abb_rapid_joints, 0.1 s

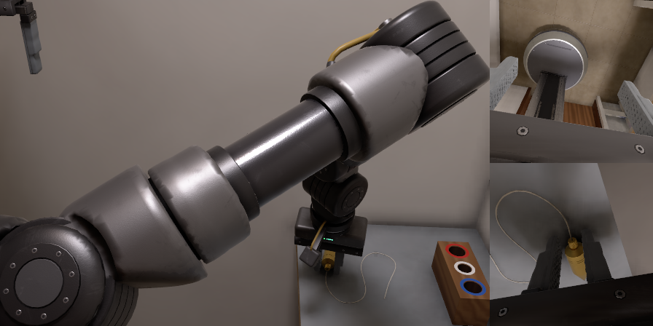R joints -48 126 6 107 -30 -2 -37, 480 -535 848, 25 -6 -97, 22 98 0, 23. L joints 152 -9 -125 82 -49 66 -172, 456 -31 1212, 0 0 -100, 0 -100 0, 110. Torso joints 682. Camera -248 -421 1483, 86 4 -51, 5 -100 1
T_ROB_R: MoveAbsJ [-47.6,125.8,6.0,107.0,-30.1,-1.6,-37.1], vmax, fine, tool0;
T_ROB_R: g_MoveTo 23.1;
T_ROB_L: MoveAbsJ [152.0,-9.4,-124.6,82.5,-48.6,66.1,-172.0], vmax, fine, tool0;
T_ROB_L: g_MoveTo 110.0;
Set_torso [682.4];

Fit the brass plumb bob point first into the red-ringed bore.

T_ROB_R: MoveAbsJ [-49.4,125.6,6.5,106.5,-29.1,-2.4,-37.3], vmax, fine, tool0;
